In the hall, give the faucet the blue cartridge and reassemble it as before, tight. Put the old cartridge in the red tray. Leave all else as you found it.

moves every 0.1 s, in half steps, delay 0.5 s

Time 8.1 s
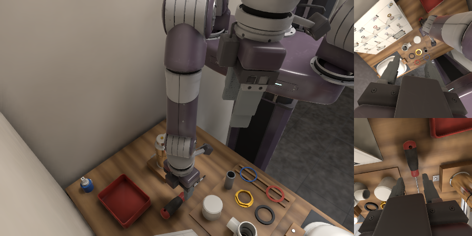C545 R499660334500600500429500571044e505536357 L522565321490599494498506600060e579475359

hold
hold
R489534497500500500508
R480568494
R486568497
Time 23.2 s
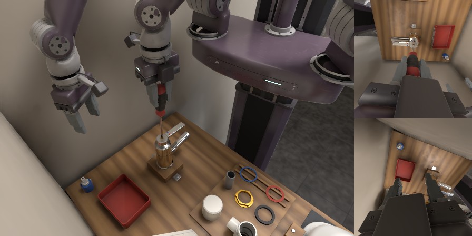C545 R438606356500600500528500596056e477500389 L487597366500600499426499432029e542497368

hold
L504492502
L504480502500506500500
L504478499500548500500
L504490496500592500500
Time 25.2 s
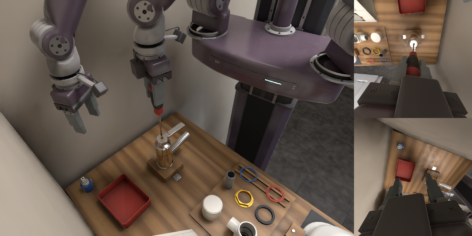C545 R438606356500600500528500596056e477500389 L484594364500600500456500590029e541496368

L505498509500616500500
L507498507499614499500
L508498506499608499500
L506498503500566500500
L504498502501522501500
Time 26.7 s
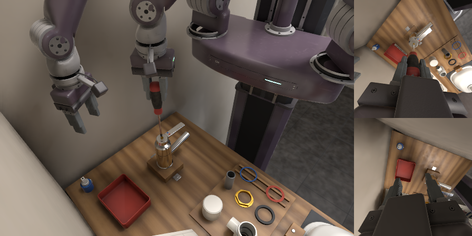C545 R438606356500600500528500596056e477500389 L485596368500600500598500482029e541497369

L502504496501388501500
L503504494501388501500
L503504494501386501500
L504504496500386500500
L504504496500386500500
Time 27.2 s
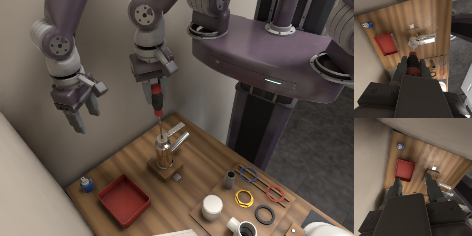C545 R438606356500600500528500596056e477501389 L484597367500600500589500546029e540498369

L506504495501386501500
L507504496501388501500
L509504497501388501500
L509504497501388501500
L507504499501388501500
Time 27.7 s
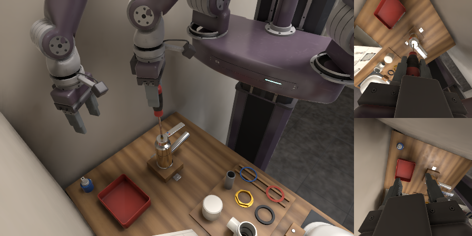C545 R438606356500600500528500596056e477501389 L483597366500600499503501600029e540498369

L508504500501386501500
L508504503501388501500
L508504503501388501500
L508504503501386501500
L507504504501386501500
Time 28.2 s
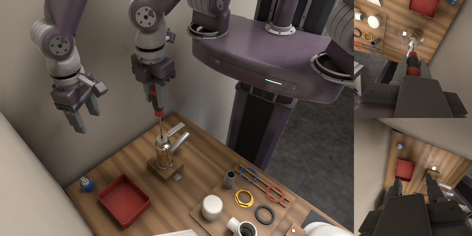C545 R438606356500600500528500596056e477501389 L485597365500600499414500551029e540498368

L505504506501388501500
L505504506501388501500
L504500507501394501500
L504490504500434500500
L503478500500484500500
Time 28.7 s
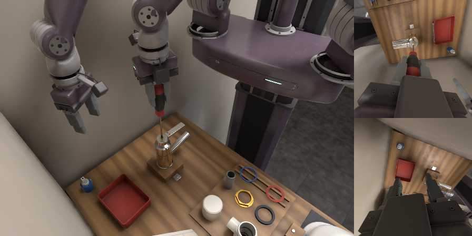C545 R438606356500600500528500596056e477501389 L486597365500600500414500449029e541497368

L503480497500546500500
L503492497500594500500
L502498496500612500500
L500498494500614500500
L499498496500614500500
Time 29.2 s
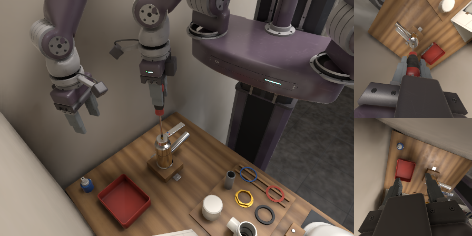C545 R438606356500600500528500596056e477501389 L486596366501600500478500402029e542497369

L499498499499614501500
L499498499499616501500
L497498500500616500500
L496498501499616499500
L497498503499614499500
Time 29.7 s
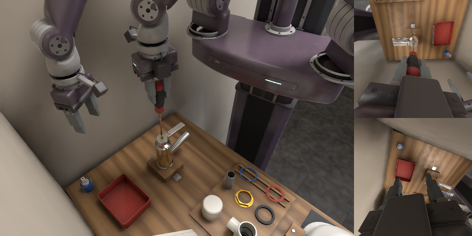C545 R438606356500600500528500596056e477500389 L486594365500600500409500458029e542496368

L498498504500616500500
L498498504500616500500
L501498504500616500500
L503498506500616500500
L503498506499616501500
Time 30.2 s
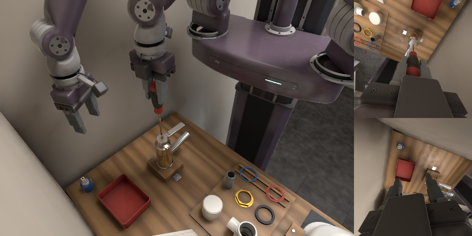C545 R438606356500600500528500596056e477500389 L484594365500600499422500563029e542497368

L504498507497616500500
L505498506499614499500
L505498506500616500500
L507498504500616500500
L508496503500608500500
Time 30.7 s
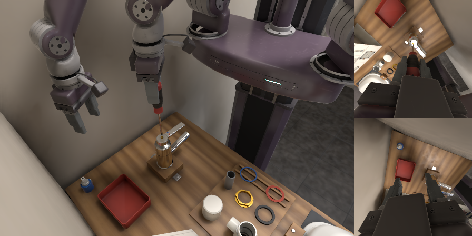C545 R438606356500600500528500596056e477500389 L483594366500600500522500598029e541497368

L507496502499566501500
hold
L503498503500504500500
L501498501
hold
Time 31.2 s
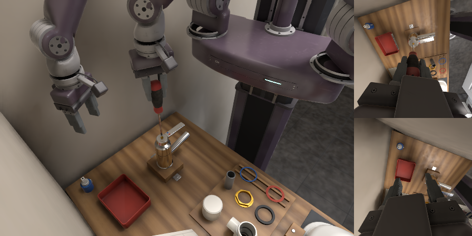C545 R438606356500600500528500596056e477500389 L484594367500600500597500524029e541497369

hold
hold
L507504499500528500500
L509510497500552500500
L507514499500536500500
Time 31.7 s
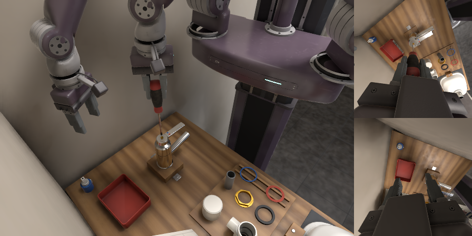C545 R438606356500600500528500596056e477500389 L484594368500600500600500504029e542497369

L503514500500504500500
L503510500500454500500
L501504499499410501500
L500504497500390500500
L499504496500388500500
L502504496500386500500
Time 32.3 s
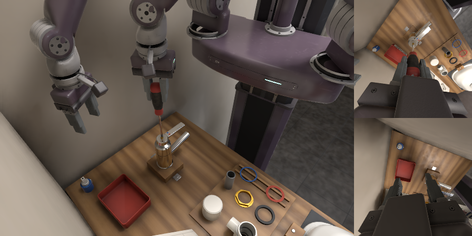C545 R438606356500600500528500596056e477500389 L485596367500600500598500480029e541497369

L502504496500386500500
L503504497500388500500
L504504496500388500500
L506504495500386500500
L506504495501388501500
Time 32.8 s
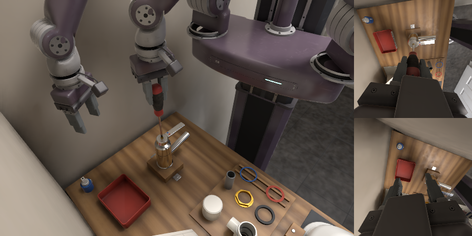C545 R438606356500600500528500596056e477501389 L484597367500600500584500554029e540498369

L507504496501388501500
L506504497500386500500
L507504499500386500500
L507504499501388501500
L510504499501388501500
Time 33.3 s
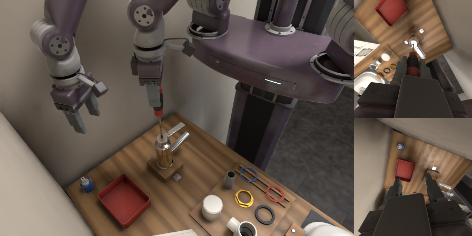C545 R438606356500600500528500596056e477500389 L484597366500600499493501600029e540498369

L508504500501388501500
L507504502501386501500
L507504502500386500500
L507504504499388501500
L507504504499388501500
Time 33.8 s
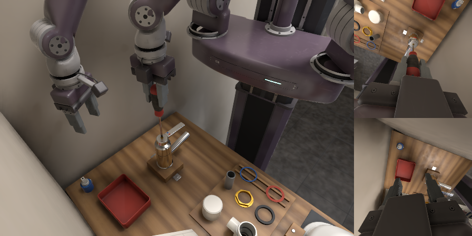C545 R438606356500600500528500596056e477501389 L485597365500600499409501541029e541498368

L506504503500388503500
L506502503500394503500
L504490502499434501500
L503478500499484501500
L501480499497544500500
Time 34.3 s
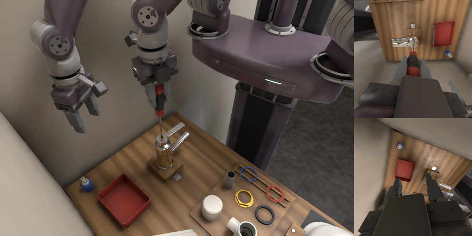C545 R438606356500600500528500596056e477501389 L486597365501600500420500440029e541498368

L503492497499594499500
L502498496500612500500
L500498497500614500500
L499498499500614500500
L497498497500616500500
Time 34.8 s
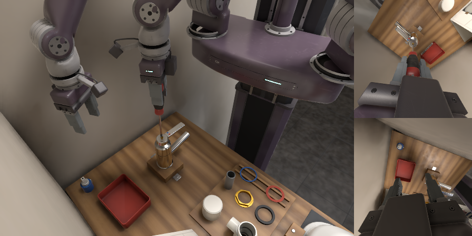C545 R438606356500600500528500596056e477501389 L486595366500600500477500403029e543496369

L499496499500616500500
L499496501499616499500
L497498503499616499500
L497500503500616500500
L498498504500614500500
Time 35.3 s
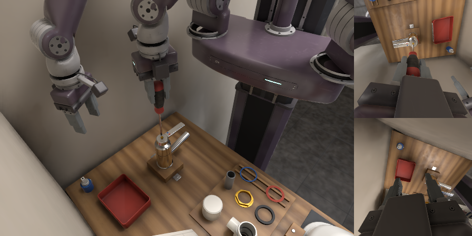C545 R438606356500600500528500596056e477500389 L486594365500600500405500468029e543496368

L501498504499616501500
L501498504499616501500
L503498506499616499500
L504498507499614499500
L503498506500614500500
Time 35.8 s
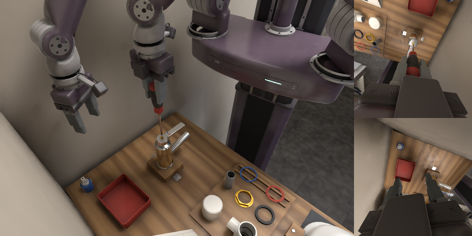C545 R438606356500600500528500596056e477500389 L484594365500600500430500571029e542497368

L504498504500616500500
L507498504500616500500
L510496505500616500500
L508496503499606501500
L507498502499566501500
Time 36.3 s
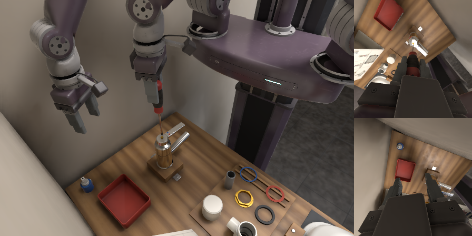C545 R438606356500600500528500596056e477500389 L484594366500600500533500595029e541497369

L504498502500522500500
L503498500
L503498500500500500500
L503500500500506500500
L506506500500528500500
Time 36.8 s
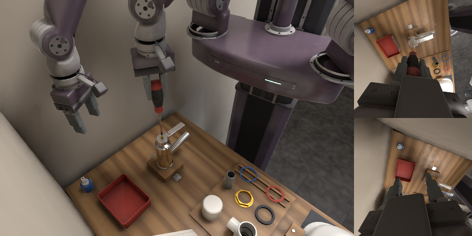C545 R438606356500600500528500596056e477500389 L484594367500600500599500515029e542497369

L507510499500548500500
L506514500500536500500
L504516502499504501500
L503510500499454501500
L500506500500410500500
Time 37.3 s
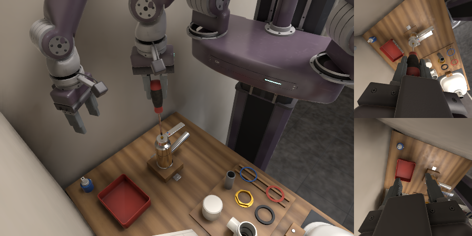C545 R438606356500600500528500596056e477500389 L485594367500600500600500503029e542497369

L499506499501390499500
L499506496501388499500
L502506496500388500500
L503506497500386500500
L504506496501386501500
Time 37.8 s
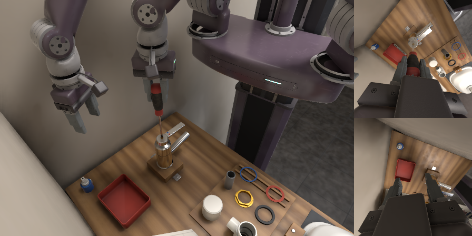C545 R438606356500600500528500596056e477500389 L485597368499600500600501495029e541498369

L503506494501386501500
L503506494500386500500
L504506496500388500500
L507506496501388501500
L507506496501388501500
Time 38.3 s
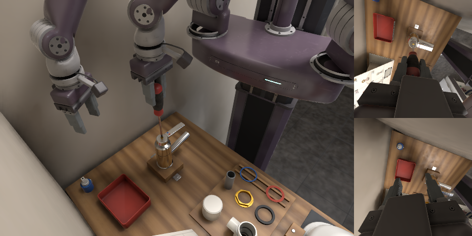C545 R438606356500600500528500596056e477501389 L484597367500600499554501584029e540499369

L507506496501386501500
L507506499501386501500
L508506500501388501500
L508506500501388501500
L507506502500386500500
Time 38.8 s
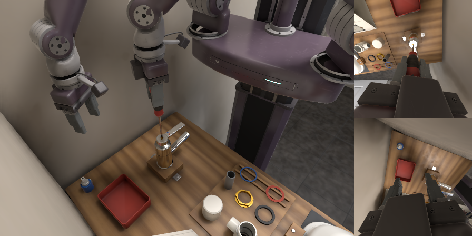C545 R438606356500600500528500596056e477501389 L484597365500600499452501588029e541499368

L507506502500386500500
L508506503500386503500
L507506504500388503500
L504506504500388500500
L504504504500394500500
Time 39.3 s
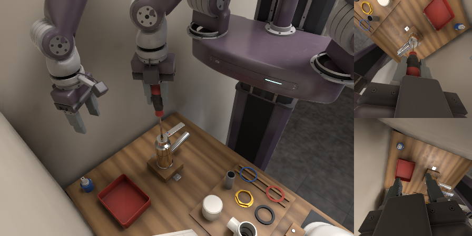C545 R438606356500600500528500596056e477501389 L485597365500600500400500500029e541498368

L506492503499434501500
L504480502499484501500
L503480497500544500500
L504490496500592500500
L502496496500612500500
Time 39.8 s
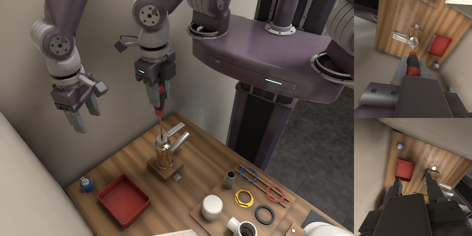C545 R438606356500600500528500596056e477501389 L486597366500600500452500412029e542498368

L499498496500616500500
L497498497500614500500
L497498500499614501500
L497498500499616501500
L497498500499616499500
